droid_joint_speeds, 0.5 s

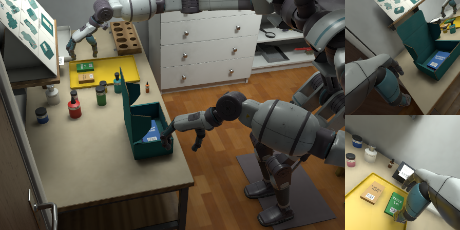R joints 93 47 -57 60 62 -56 12, 956 -503 887, 1 0 -100, 100 -4 1, 80, tips 22 8 154, 30 108 155, 6 108 154. L joints 90 74 -65 122 59 -53 34, 686 303 980, 14 -4 -99, -93 34 -14, 70, tips 22 -13 153, 29 -103 155, 6 -103 154. Torso joints 430. Base. Camera 980 1175 1913, -21 -72 -66, -96 26 2

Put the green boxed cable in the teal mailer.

[0.00, -0.01, 0.00, 0.00, -0.01, 0.00, 0.00, 0.32, 0.000, 0.000, 0.000, 0.000, 0.000, 0.000, 0.000, 0.000, 0.000, 0.00, 0.00, 0.00, 0.00, 0.00, 0.00, 0.00, 0.42, 0.000, 0.000, 0.000, 0.000, 0.000, 0.000, 0.000, 0.000, 0.000, 0.000, 0.000, 0.000, 0.000]
